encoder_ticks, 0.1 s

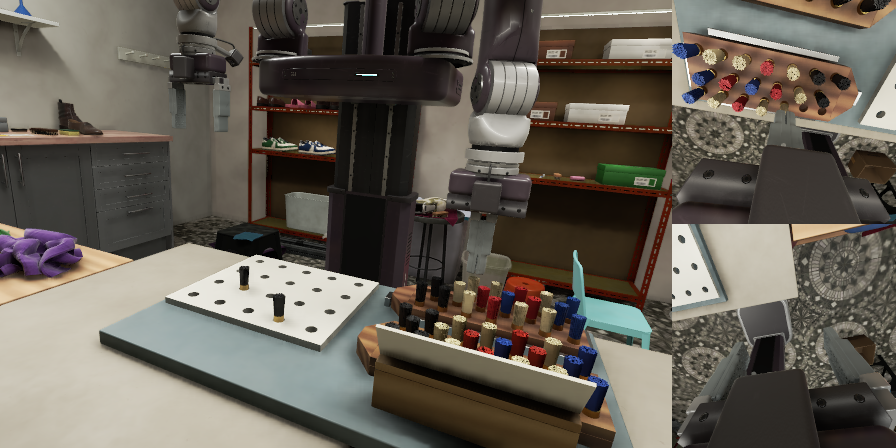R joints 3 23 22 130 0 5 -2, 317 -201 249, 0 0 -100, 0 -100 0, 94. L joints 25 44 47 81 0 8 -24, 372 335 95, 1 0 -100, 1 -100 0, 0. Torso joints 901. Base. Camera 915 362 270, -88 -39 -25, -42 91 6
2079,2311,2294,3531,2044,2104,2020,94,2334,2550,2578,2969,2043,2137,1774,0,901,0,0,2048

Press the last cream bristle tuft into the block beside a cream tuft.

2080,2311,2294,3532,2045,2104,2020,94,2334,2556,2578,2966,2043,2135,1774,0,901,0,0,2048
